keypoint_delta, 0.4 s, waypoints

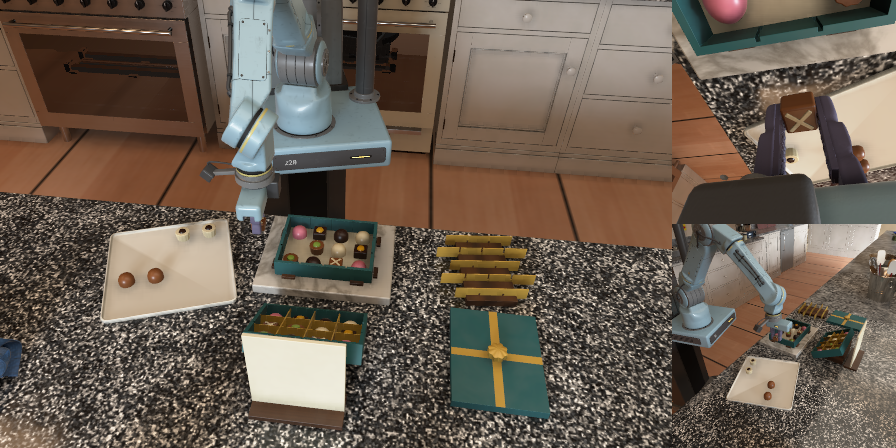R -142 674 807, -1 100 0, -7 0 -100, 23. Base. Camera 761, 0 65 76, 100 0 0

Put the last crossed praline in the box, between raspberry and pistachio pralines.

R564512493504499495500499507 B500500500
